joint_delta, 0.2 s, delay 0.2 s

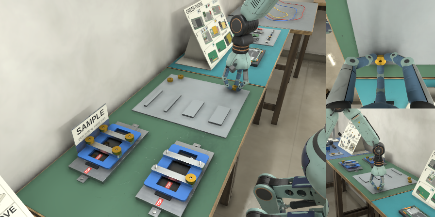R joints 24 12 124 8 34 0, 335 -154 26, 0 0 -100, 87 -50 0, 21, tips 0 -18 146, 16 9 146, -16 9 146. Torso joints 146. Base. Camera 137 805 554, 40 -73 -56, -88 -47 -2

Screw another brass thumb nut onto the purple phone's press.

R502476492495532504485t500512495i484491491m515491492 B500500500
